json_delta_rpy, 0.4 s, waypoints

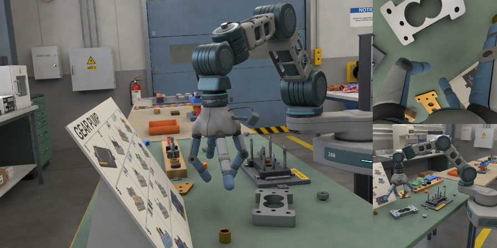R 631 -11 924, 0 0 -100, 86 -51 0, 33, tips 0 -26 157, 124 0 138, 0 26 157, -124 0 138. Base. Camera 1162 625 1177, -57 -81 -16, -81 58 -6

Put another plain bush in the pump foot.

{"arm": {"position": {"x": 102.3, "y": 127.6, "z": -10.0}, "thumb": {"thumb_x": 0.0, "thumb_y": 0.2, "thumb_z": 0.0}, "index": {"index_x": 0.5, "index_y": 0.0, "index_z": -0.1}, "middle": {"middle_x": 0.0, "middle_y": -0.4, "middle_z": -0.1}, "ring": {"ring_x": 0.8, "ring_y": 0.0, "ring_z": 0.7}}}
